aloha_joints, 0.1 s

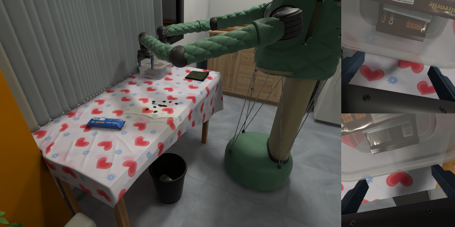R joints 70 39 -76 86 -107 93 -30, 878 -243 856, -2 -5 -100, 96 -27 0, 110. L joints 73 16 -76 67 -112 93 -56, 945 6 855, 1 5 -100, -96 26 0, 110. Torso joints 669. Base. Camera 324 1451 1430, 24 -80 -54, -96 -27 -3
[1.269, 0.272, -1.326, 1.174, -1.948, 1.624, -0.979, 1.00, 1.230, 0.684, -1.322, 1.497, -1.865, 1.618, -0.524, 1.00, 0.669, 0.000, 0.000, 0.000]

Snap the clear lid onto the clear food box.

[1.266, 0.279, -1.323, 1.180, -1.945, 1.615, -0.984, 1.00, 1.229, 0.688, -1.319, 1.503, -1.861, 1.613, -0.523, 1.00, 0.669, 0.000, 0.000, 0.000]
